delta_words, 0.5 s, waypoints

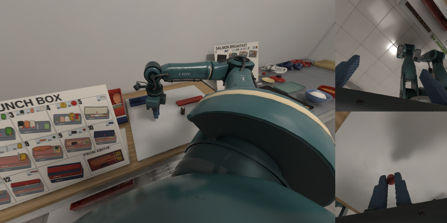R -53 372 392, 0 100 0, 17 0 99, 14. L -393 216 -202, 0 100 0, 60 0 80, 110. Base. Head -53 42. Camera 439, 0 67 74, 100 0 0

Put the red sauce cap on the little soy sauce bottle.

R right 56 up 11 away 35 ccw 57 close 14 B500500500 E501500
